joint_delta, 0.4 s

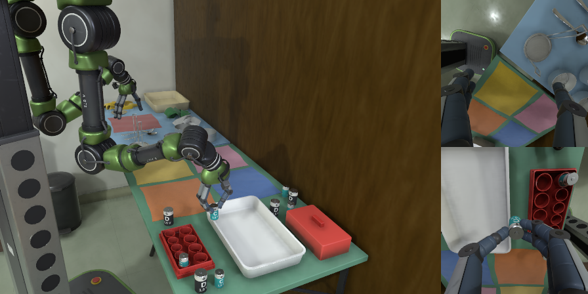R joints 69 -10 123 30 -84 136, 256 -527 939, 1 0 -100, -94 35 -1, 16, tips 0 -16 144, 12 17 146, -12 17 146. L joints -5 -2 131 -10 -90 -168, 462 202 1026, 0 0 -100, 98 17 0, 126, tips 0 75 145, 12 -74 147, -12 -74 147. Torso joints 698. Base. Camera -408 -1111 1523, 70 60 -40, 66 -75 3

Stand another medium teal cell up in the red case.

R694445542561433367485t500513495i500488496m500489496 L500500499500500500500 B500500500
